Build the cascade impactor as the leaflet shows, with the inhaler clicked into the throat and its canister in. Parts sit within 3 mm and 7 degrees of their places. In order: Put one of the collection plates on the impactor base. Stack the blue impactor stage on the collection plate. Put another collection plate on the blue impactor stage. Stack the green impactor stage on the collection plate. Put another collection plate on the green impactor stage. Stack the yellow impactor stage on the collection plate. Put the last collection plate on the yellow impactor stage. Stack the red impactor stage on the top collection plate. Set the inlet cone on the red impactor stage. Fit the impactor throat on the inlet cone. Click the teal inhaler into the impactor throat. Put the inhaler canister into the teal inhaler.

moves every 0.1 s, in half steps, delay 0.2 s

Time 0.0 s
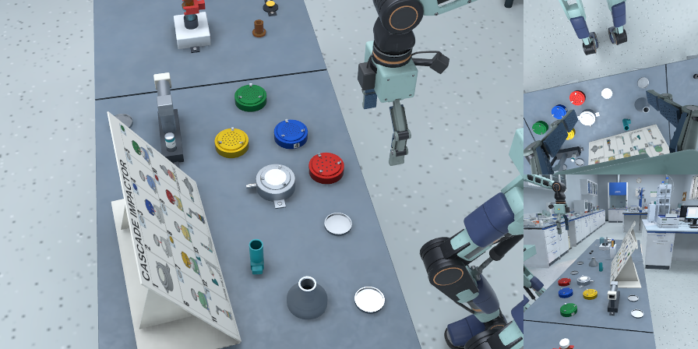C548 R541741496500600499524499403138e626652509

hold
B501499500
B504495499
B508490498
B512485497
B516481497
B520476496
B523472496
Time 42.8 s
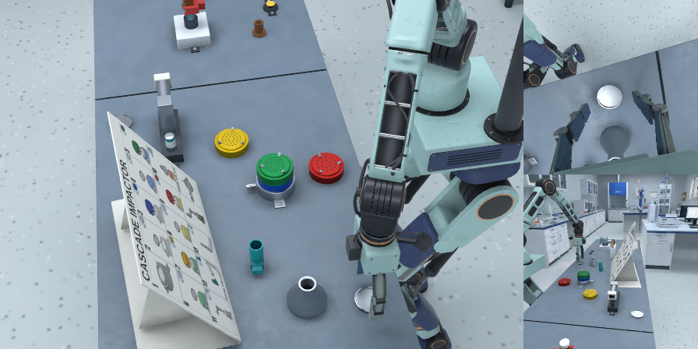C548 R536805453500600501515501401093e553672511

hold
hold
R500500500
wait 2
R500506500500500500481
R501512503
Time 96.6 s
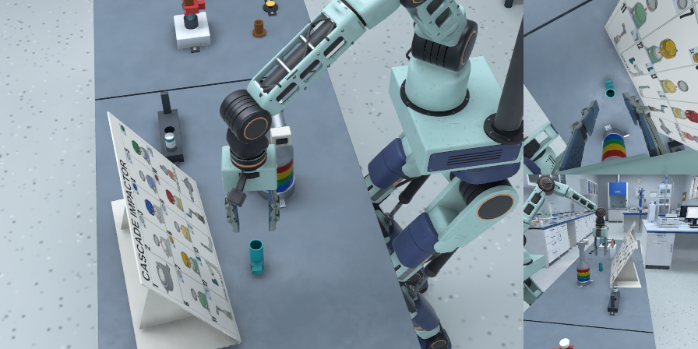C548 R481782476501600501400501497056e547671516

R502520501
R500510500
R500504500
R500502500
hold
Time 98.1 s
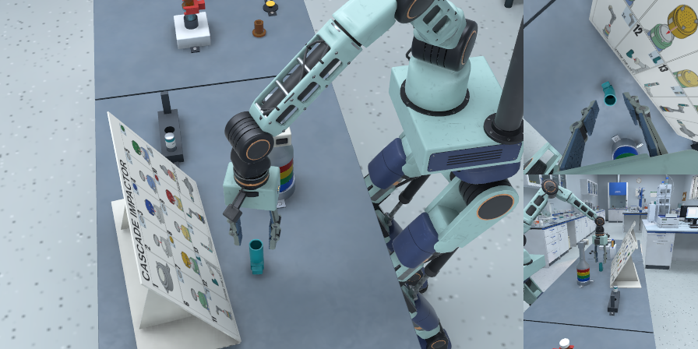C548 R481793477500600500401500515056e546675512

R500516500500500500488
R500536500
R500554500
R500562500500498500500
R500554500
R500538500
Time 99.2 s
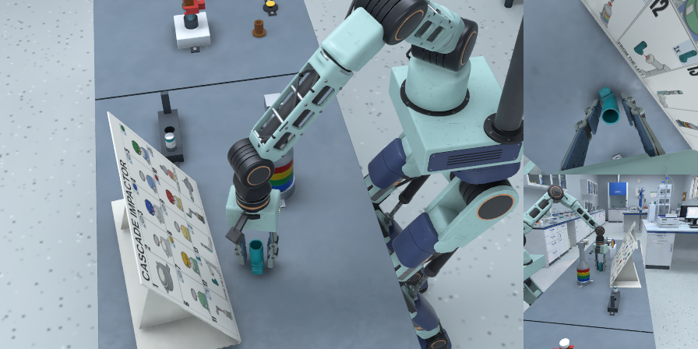C548 R481808477500600500401500514044e541682507

R500500500500500500460
R500500500500500500462
hold
hold
R500498500
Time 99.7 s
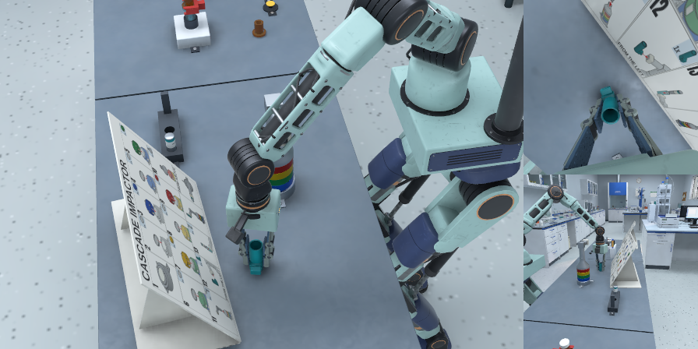C548 R481808477500600500401500514027e541682507

R500486500
R500468500
R500438500500498500500
R500416500500496500500
R502402501501492498500
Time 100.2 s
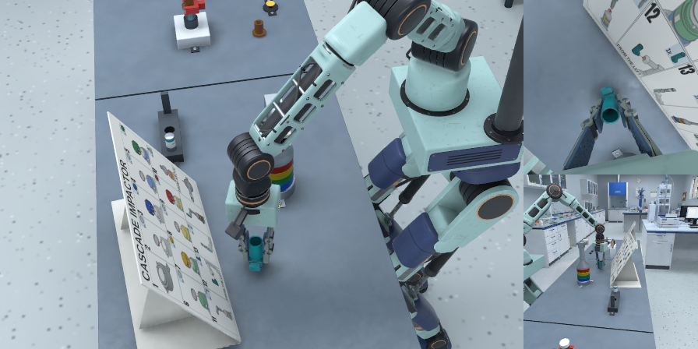C548 R481801477500600500401500514027e543678509

R502398504503488499500
R503398502503486499500
R505396503503484499500
R505396507503484499500
R507400508503486499500
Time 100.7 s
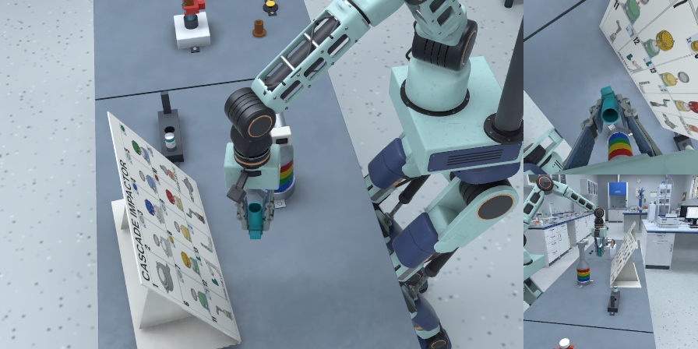C548 R482776477499600501400499504027e549669517

R510400511504486498500
R515402514504484498500
R527408525503486499500
R540422535503488499500
R552458549503492499500
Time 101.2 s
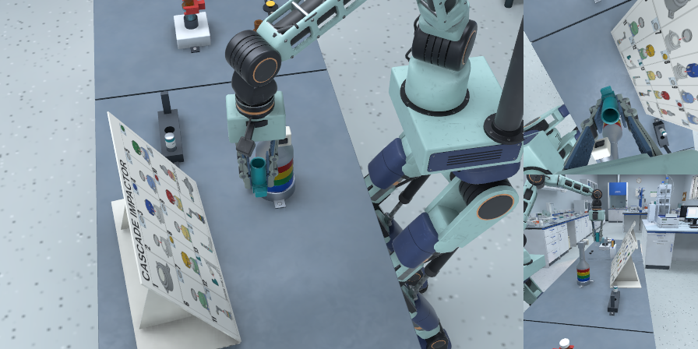C548 R485749481500600503401500489027e556662527

R558498552503494499500
R539528537
R515542514
R500538500
R500524500
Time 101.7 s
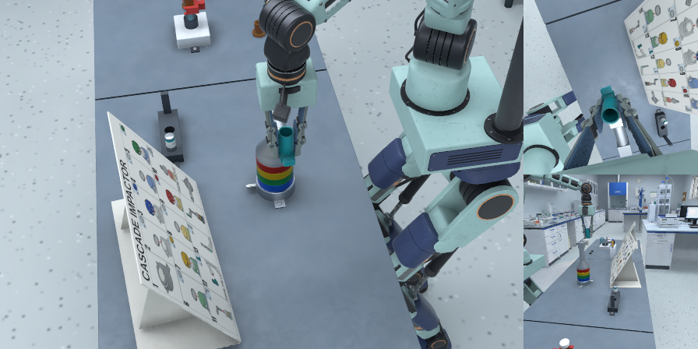C548 R497745492499600504401500483027e565655541

R500510500
hold
R500502500
hold
hold
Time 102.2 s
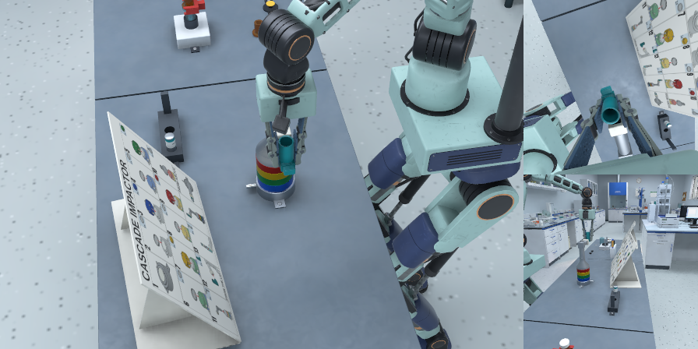C548 R497749491499600504401500484027e564655540

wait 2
R498500511
R497502521
R496502530
R496500530
R495498525
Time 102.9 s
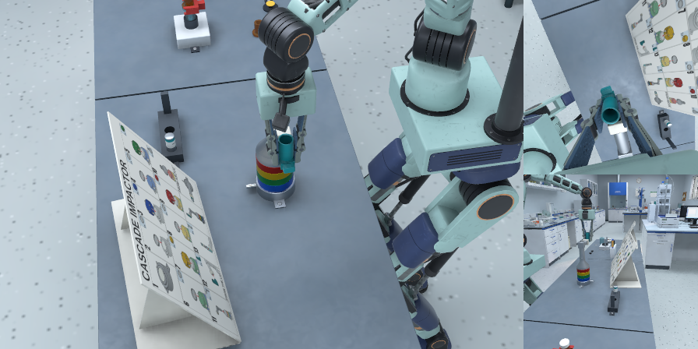C548 R497750494499600504401500483027e565655541

R497498517
R497500512
R498500511
hold
hold
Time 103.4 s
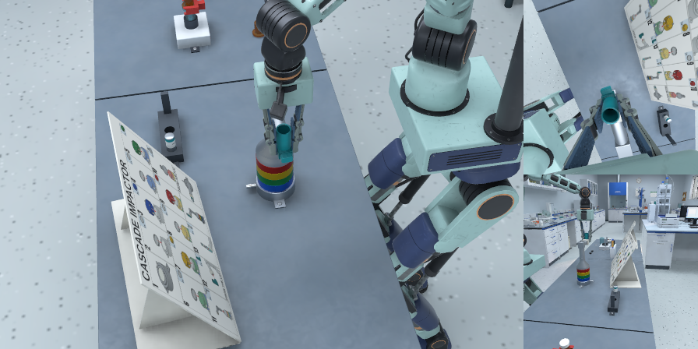C548 R496750500499600504401500484027e566654545

R502500497
R502500492
R501500491
R501502491
hold
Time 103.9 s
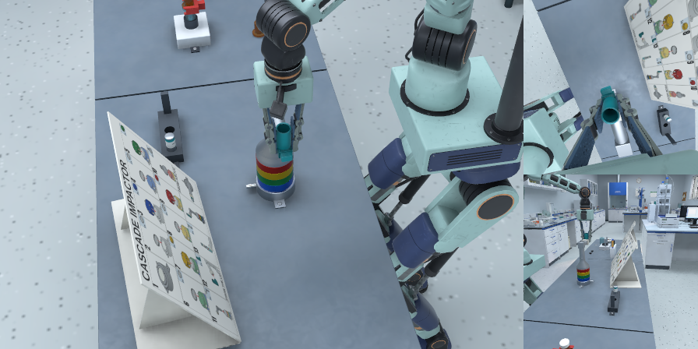C548 R496750499499600504401500484027e565654544

R501500498
hold
hold
R501500491
R503500483
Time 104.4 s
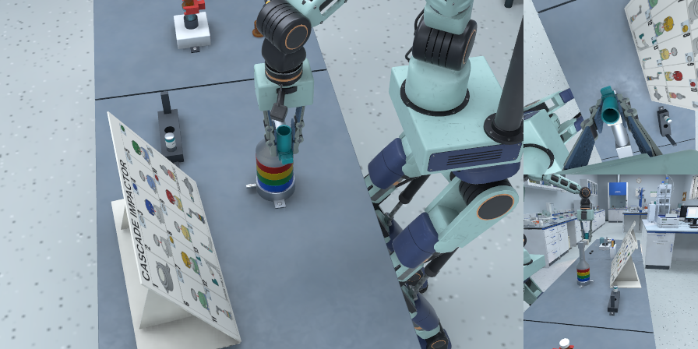C548 R496750499499600504401500484027e565654544

R505500480
R505500480
R503502483
R502502485
R501500491
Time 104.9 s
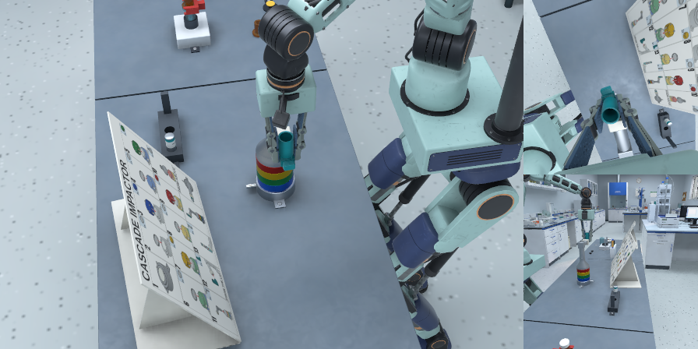C548 R497750494499600504401500484027e565655541

R500500496
hold
hold
hold
R497498510
R494498522
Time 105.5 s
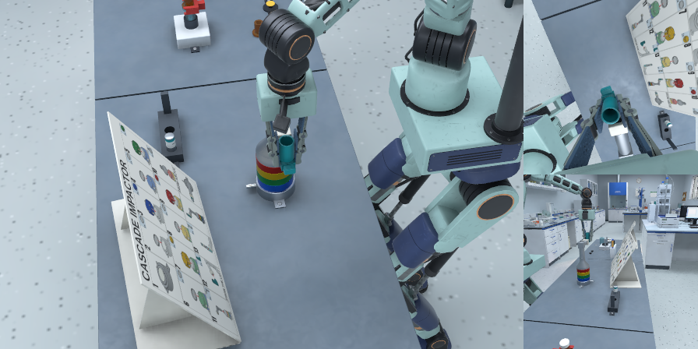C548 R497750492499600504401500484027e564655541

R495498529
R495498529
R496498523
R498500515
R498500511
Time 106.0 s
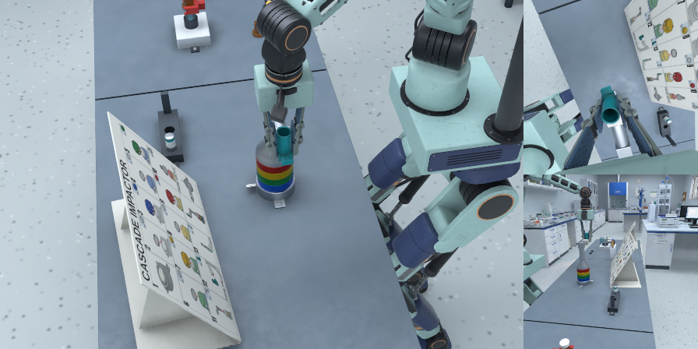C548 R496750498499600504401500484027e565654544

R498500511
hold
hold
R501500494
R502500489
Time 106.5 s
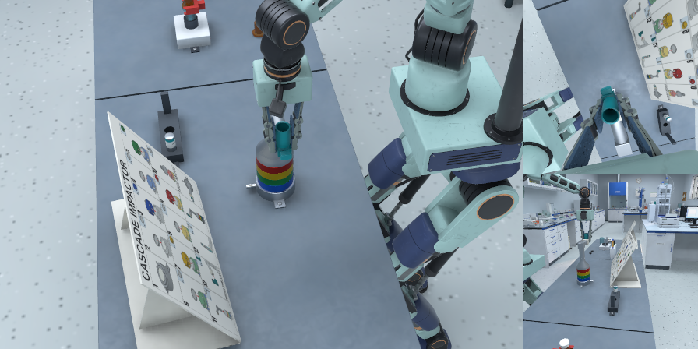C548 R496750501499600504401500484027e566654545

R502500489
R501500491
R500500496
hold
hold
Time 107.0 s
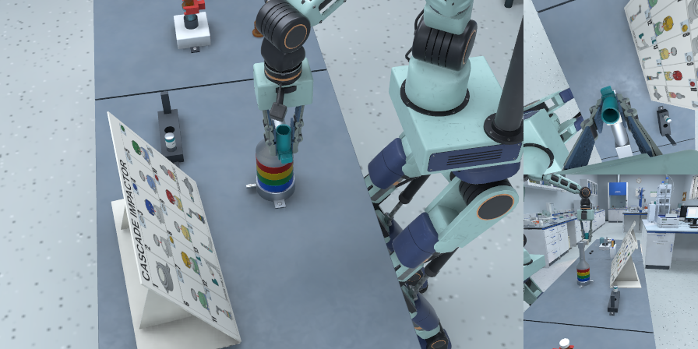C548 R496750499499600504401500484027e565654544

R500500500500500500523
hold
hold
hold
hold
hold
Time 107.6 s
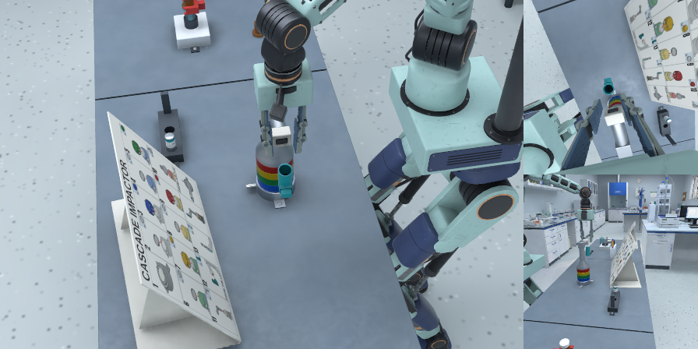C548 R496750499499600504401500484050e565654544

R500490500
R500474500
R499448502
R496418502
R477422519500492500500
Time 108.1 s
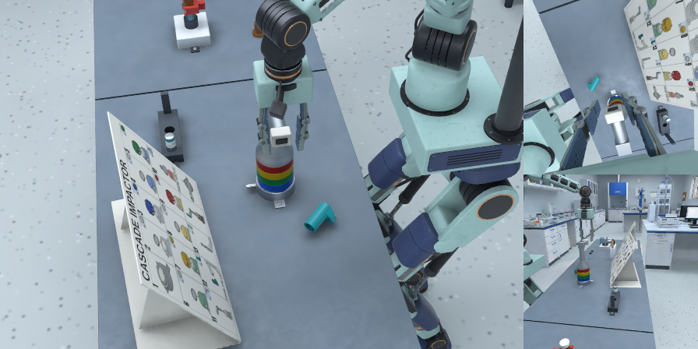C548 R496747499499600504401500484050e566654545

R445460547500478500500
R420498565501458498500
R414518568499436497500
R421524563499420497500
R425524561500410500500
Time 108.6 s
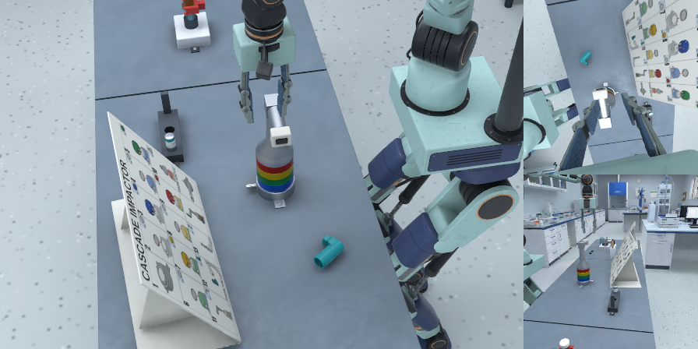C548 R486734507499600504406500467050e563654546

R434526554500410500500e462512489
R435524552500408500500e459514490
R435524552500408500500
R434526554500408500500
R437530551499408497500
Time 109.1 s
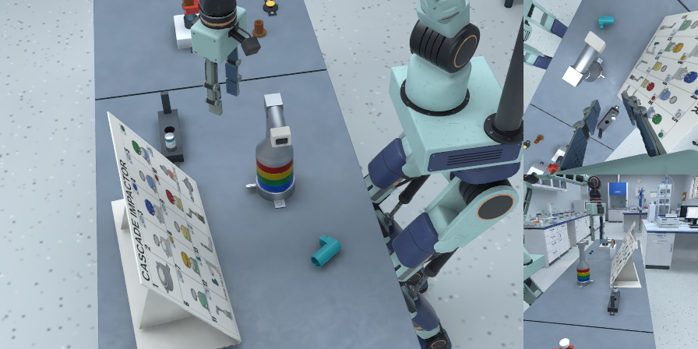C548 R464741525498600501468500405050e549659543

R438534550501408498500
R439540548500408500500
R439544548500406500500
R443550546500408500500
R448556541500408500500
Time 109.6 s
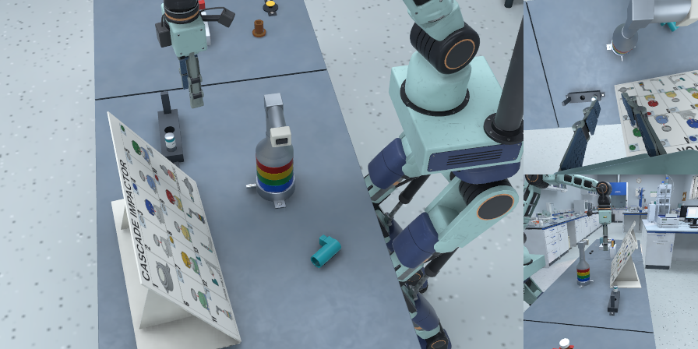C548 R449749537499600499543500410050e535664545

R453566540500410500500
R455578537502412501500
R461592531502420501500
R470600524502440501500
R479598516499460502500e465536505
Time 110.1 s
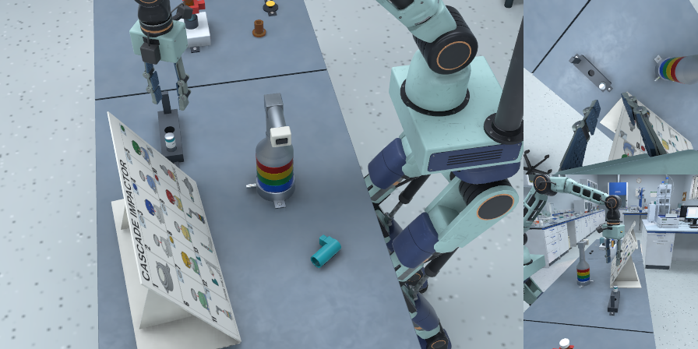C548 R435766549501600499597499474050e519675552

R492584507499482502500
R499562502501494503500
R500538500
R500518500
R500508500
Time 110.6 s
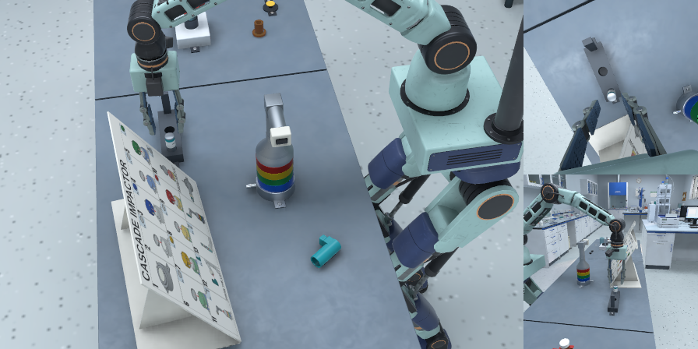C548 R430789553501600500600499507050e510684553

hold
hold
R500502500
hold
R500500500
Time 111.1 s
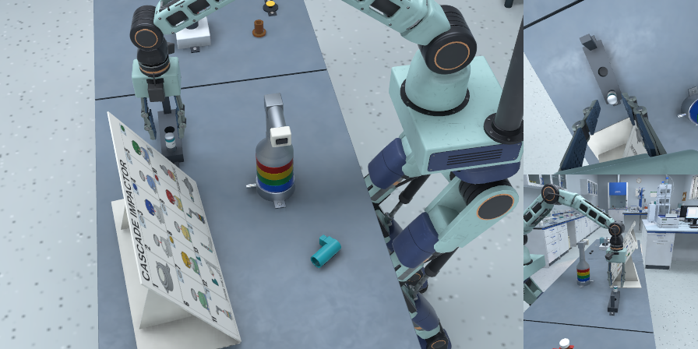C548 R430792553500600500600500507050e509685553

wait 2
R504512500500500500488
R507522500
R504526500
R502522501
R500514500
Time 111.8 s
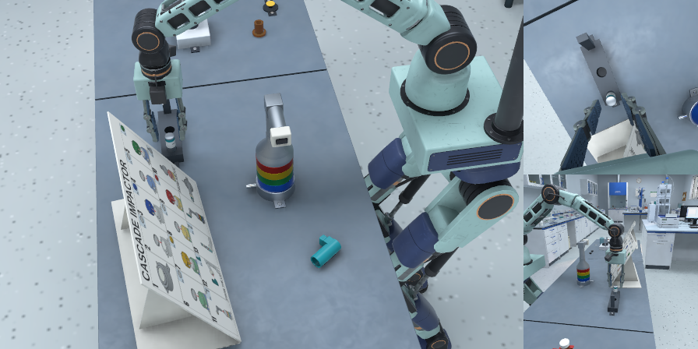C548 R431794553500600500600500507042e509685553

hold
hold
hold
R500500500500500500462
hold
hold
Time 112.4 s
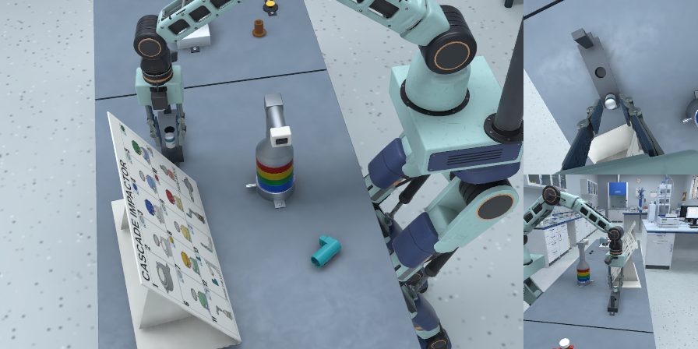C548 R431798553500600500600500507038e508686553

hold
hold
hold
R500490500
R500476500
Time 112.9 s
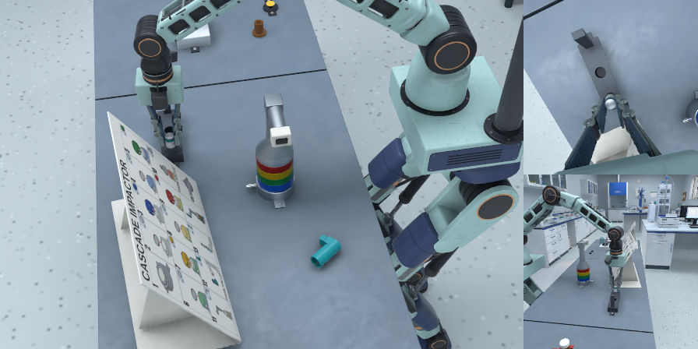C548 R431798553500600500600500507021e508686553

R500452500
R503424499
R507404495
R514396487501502498500
R523402481
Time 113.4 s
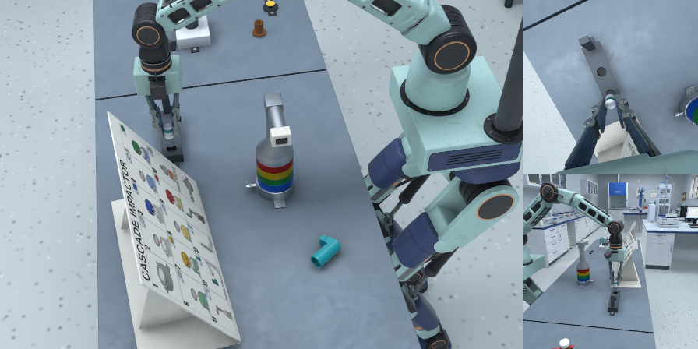C548 R431788553500600500600500507020e512682554

R530402473501502498500
R537406468500504500500
R545414463503504499500
R550420458503504499500
R555424453501504498500
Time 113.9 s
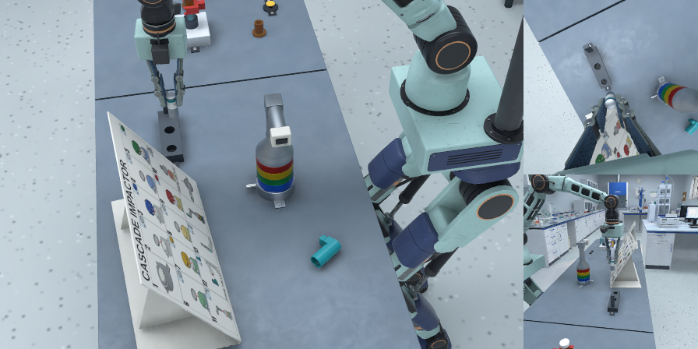C548 R438760547499600500600501504020e524671553

R559430451501504498500
R564436447501504498500
R566440443501504498500
R566444443501504498500
R568448443501504498500
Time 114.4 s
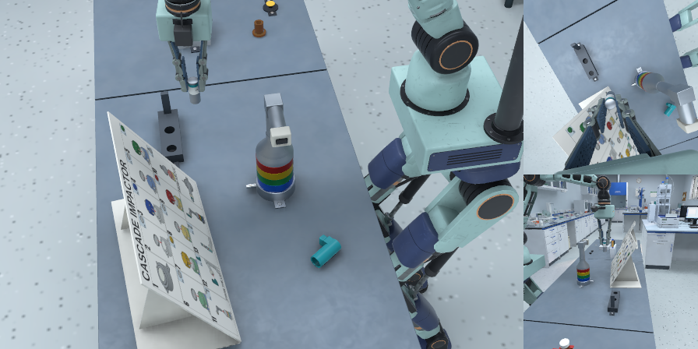C548 R455738532499600502600501500020e542660550

R569450441501504498500
R569448441500504500500
R568448443500504500500
R572448440
R570450439501502498500
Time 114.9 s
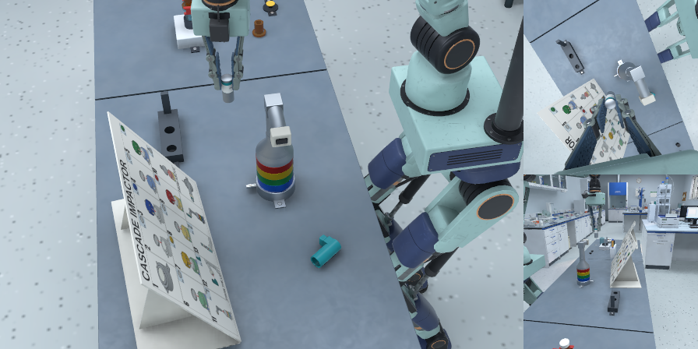C548 R472725518499600503600501497020e553656550

R571454437501502498500
R573466438
R559492451
R533526471
R511542490
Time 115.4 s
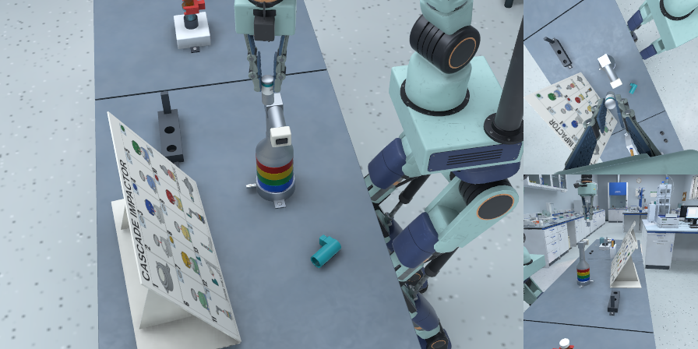C548 R492713501499600504600501495020e562654550

R501530498
R500516500
R500506500
R500502500
R500502500
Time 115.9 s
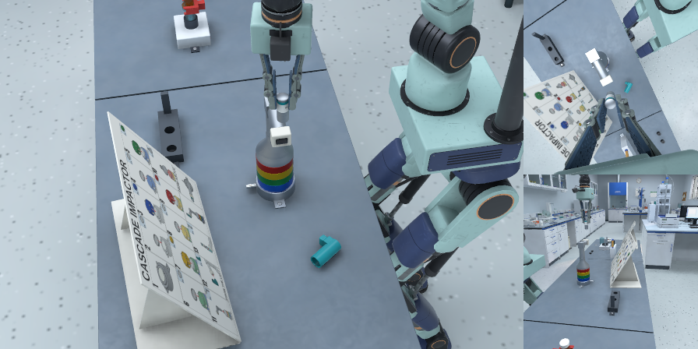C548 R496719497500600504600500495020e564653550

hold
hold
hold
hold
R489508510
R476516521
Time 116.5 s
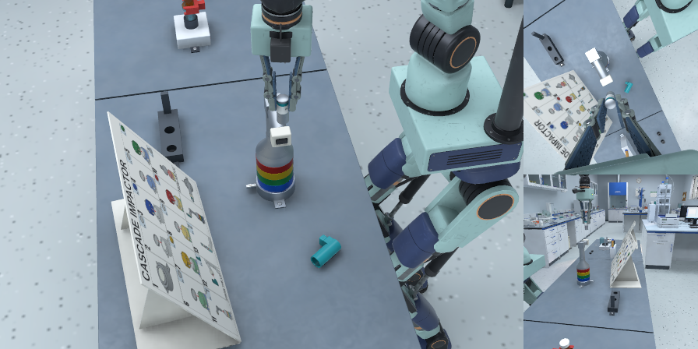C548 R496720497500600504600501495020e564653550

R455530537
R440542551
R432550557500498500500
R429552563499496502500
R430552561499496502500
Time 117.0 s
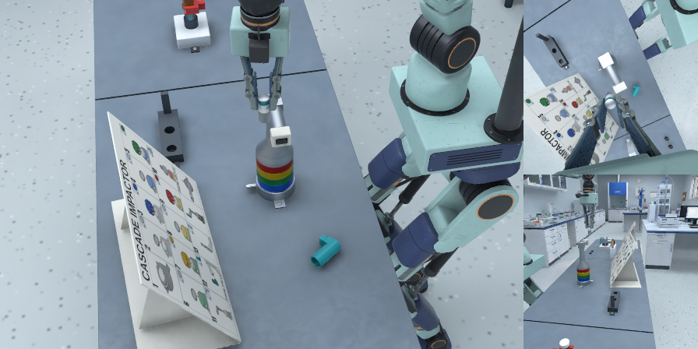C548 R486728506500600504600500495020e560654550

R430550561499496502500
R428552560499496502500e455516490
R428552560499496502500
R429550558499496502500
R428550560499496502500
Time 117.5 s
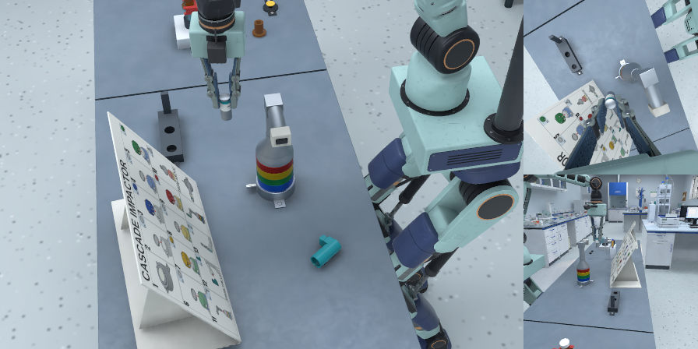C548 R466742523500600502600500499020e549657549

R428552560499494502500
R428554560
R431554559497496501500
R433556558497496501500
R438566554499496502500
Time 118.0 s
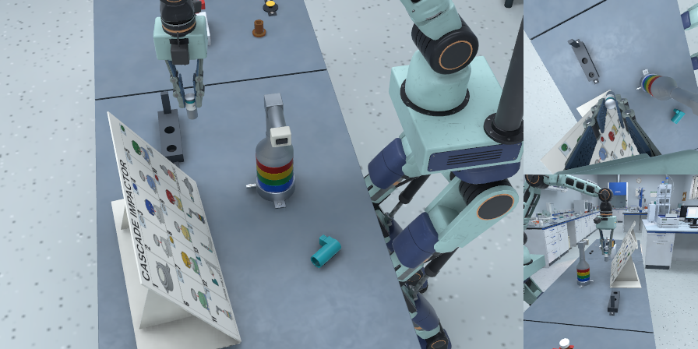C548 R447756539500600501600500503020e533665550

R446578545
R458590533499498502500
R471594522
R484584512
R496568502
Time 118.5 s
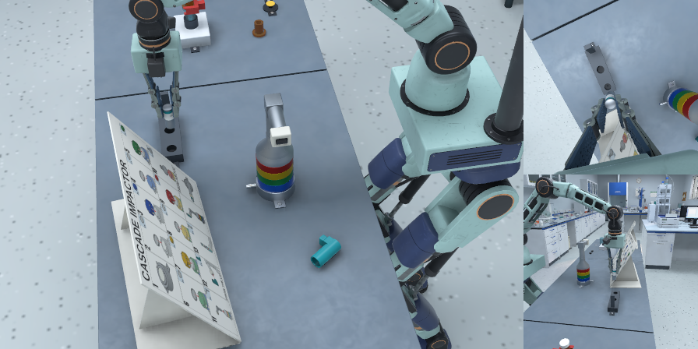C548 R432777552500600500600500506020e516677554

R501544498502500501500
R503524499
R500510500
R500504500
R500502500
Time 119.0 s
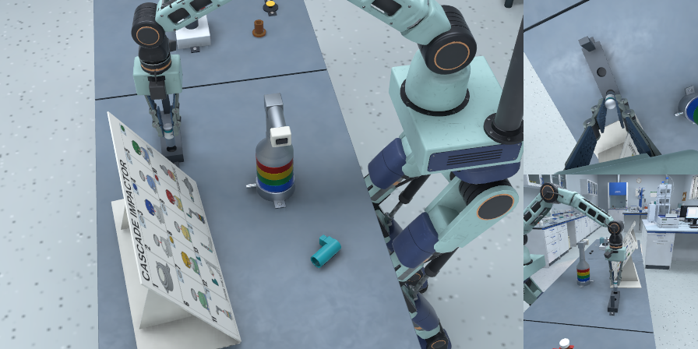C548 R431790553500600500600500506020e511683554

hold
hold
R500500500
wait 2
R500508500
R501516498
R501522498
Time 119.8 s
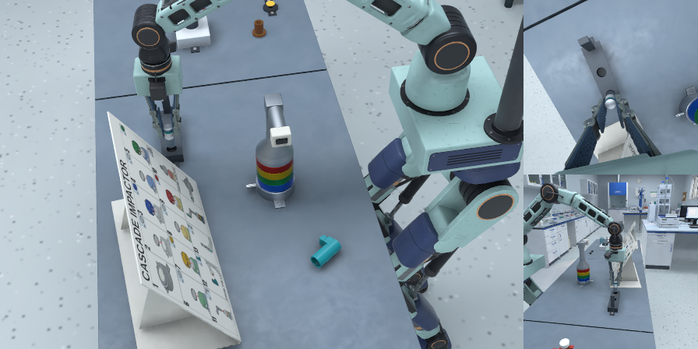C548 R431791553500600500600500506020e510684554

R498522499
R500522500
R500518500
R500510500
hold
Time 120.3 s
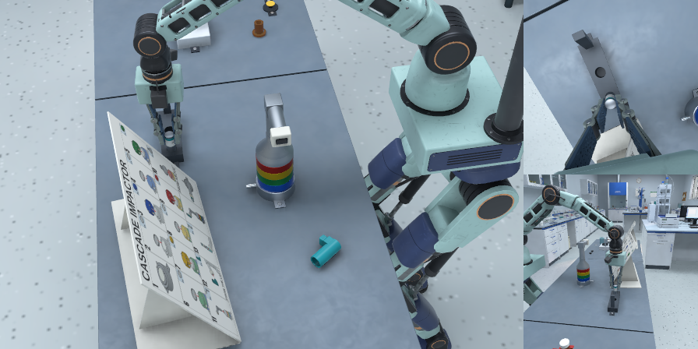C548 R431797553500600500600500506020e509686553

hold
R500500500500500500534
hold
hold
hold
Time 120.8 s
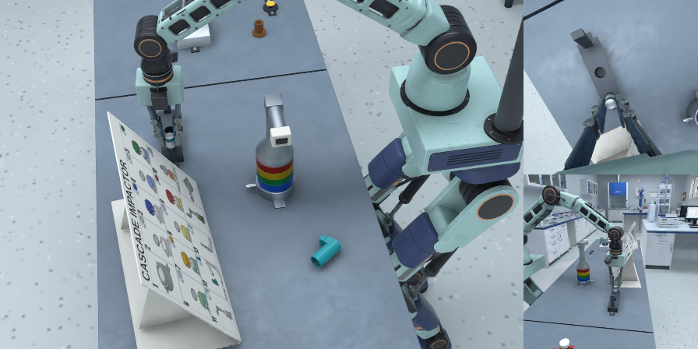C548 R431798553500600500600500506026e508686554

hold
hold
R500498500
R500484500
R505468496
R526460471501502498500e527472478
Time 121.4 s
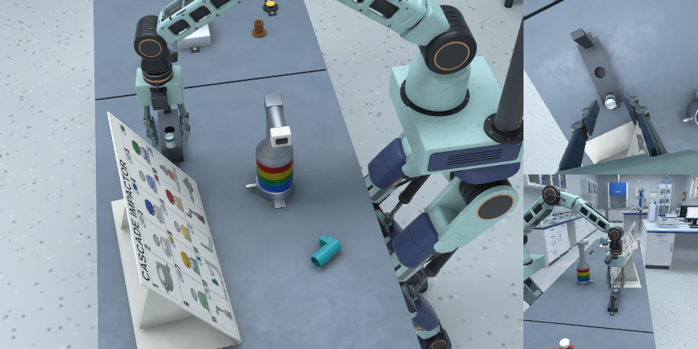C548 R431797553500600500600500506055e509686554

R550466446505504496500
R566478427510510492500
R571492426513516486500
R569502425516522484500
R568506426521524484500
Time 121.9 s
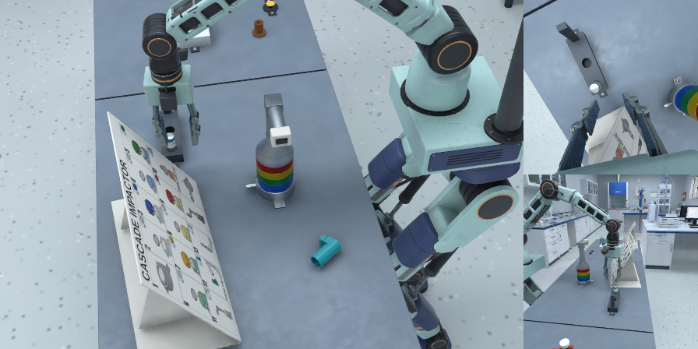C548 R440789543503600503600497502055e516679547

R567506428523524484500
R566504430522526483500
R564504433523526484500
R565506432524524486500
R566506430524522486500
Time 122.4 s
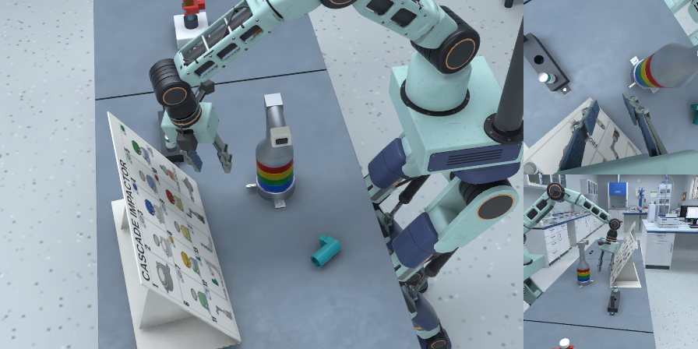C548 R461790521522595521595483475055e520683527

R565506432526522487500
R565506432526524487500
R566506430528524488500
R565504432529522489500
R566506430528520491500e509564441
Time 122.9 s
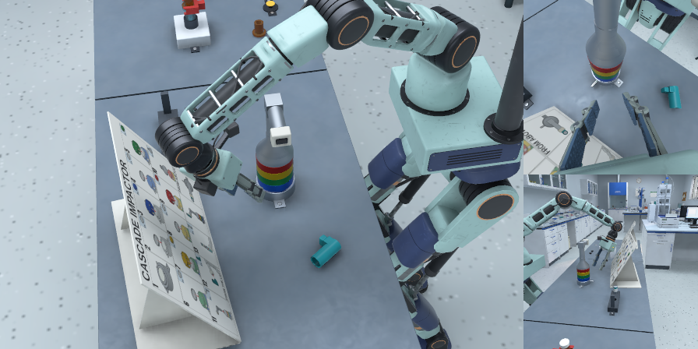C548 R477792503537586535586481453055e521692514

R568508426526518492500
R572508424526516492500
R572514424520512493500
R568524426512508495500
R553532445506506497500
